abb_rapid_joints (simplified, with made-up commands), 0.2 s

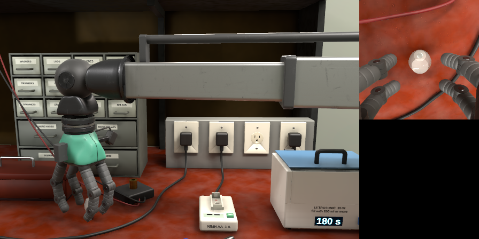R joints 54 238 238 0 -90 -158, 615 -772 35, 0 0 -100, -24 97 0, 50, tips 19 -33 147, 18 33 147, -18 33 147, -18 -33 147. Torso joints 751. Camera 888 -193 316, -66 -73 -18, -74 67 0
MoveAbsJ [53.7,238.0,238.0,-0.2,-90.0,-157.9], v10, fine, tool0;
g_MoveTo 50.5;
Set_thumb [18.8,-33.1,146.9];
Set_index [18.4,33.4,146.8];
Set_middle [-18.4,33.0,146.7];
Set_ring [-18.4,-32.6,146.5];
Set_torso [750.6];

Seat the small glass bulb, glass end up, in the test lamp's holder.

g_MoveTo 42.9;
Set_thumb [18.8,-27.1,146.9];
Set_index [18.4,28.4,146.8];
Set_middle [-18.4,28.0,146.7];
Set_ring [-18.4,-27.6,146.5];
